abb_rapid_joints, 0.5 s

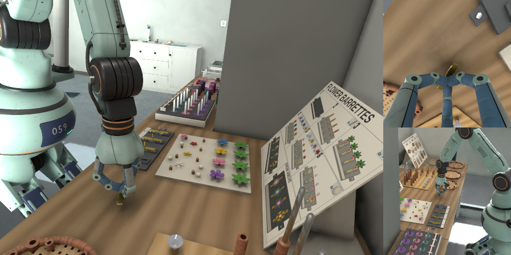R joints 27 36 108 9 27 -54, 401 -219 33, 1 0 -100, 94 33 1, 0, tips 0 -6 132, 6 4 132, -6 4 132. Torso joints 250. Base. Camera 626 -591 383, -19 89 -41, 97 25 8
MoveAbsJ [26.8,36.5,108.0,8.9,27.3,-53.7], vmax, fine, tool0;
g_MoveTo 0.0;
Set_thumb [0.0,-5.9,132.0];
Set_index [5.9,3.8,131.7];
Set_middle [-6.4,4.3,132.3];
Set_torso [250.0];
Set_base [0.0,0.0,0.0];

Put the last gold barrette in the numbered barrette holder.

MoveAbsJ [22.0,28.6,116.2,7.3,26.4,-71.2], vmax, fine, tool0;
g_MoveTo 2.9;
Set_thumb [0.0,6.1,123.0];
Set_index [-9.1,-5.2,118.7];
Set_middle [10.2,-5.7,116.9];
